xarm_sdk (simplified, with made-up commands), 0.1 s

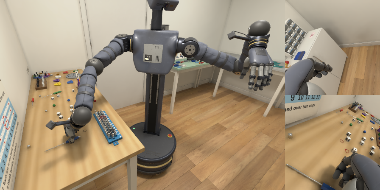R 636 -294 17, 12 -16 -98, -57 -82 6, 12, tips 18 28 106, 17 66 108, 6 43 74, -10 40 66, -21 39 59. L 390 459 320, 0 0 -100, -100 0 0, 96, tips 15 12 123, 21 -106 124, 4 -106 125, -13 -107 122, -28 -104 102. Base. Camera 1032 164 530, -86 -21 -47, -25 97 3
right.set_servo_cartesian([636.2, -294.0, 16.6, 176.5, -11.1, -34.3])
right.set_gripper_position(105)
right.move_thumb(17.8, 28.1, 106.3)
right.move_index(17.4, 66.5, 107.5)
right.move_middle(6.4, 43.3, 74.2)
right.move_ring(-9.5, 39.9, 66.0)
right.move_little(-21.0, 39.2, 59.2)
left.set_servo_cartesian([389.8, 459.3, 319.8, 180.0, -0.1, -90.0])
left.set_gripper_position(850)
left.move_thumb(15.0, 12.0, 123.1)
left.move_index(21.1, -105.7, 124.2)
left.move_middle(4.0, -106.2, 125.3)
left.move_ring(-12.5, -106.9, 121.5)
left.move_little(-28.1, -104.4, 102.2)
base.move(0.0, 0.0, 0.0)

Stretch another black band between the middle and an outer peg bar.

right.set_servo_cartesian([635.2, -293.5, 17.5, 176.3, -10.9, -33.6])
right.set_gripper_position(90)
right.move_thumb(17.8, 30.6, 106.3)
right.move_index(17.9, 63.9, 107.5)
right.move_middle(6.4, 43.4, 73.7)
right.move_ring(-9.6, 39.9, 66.1)
right.move_little(-20.8, 39.3, 59.2)
left.set_servo_cartesian([389.7, 459.2, 319.9, 180.0, 0.0, -90.0])
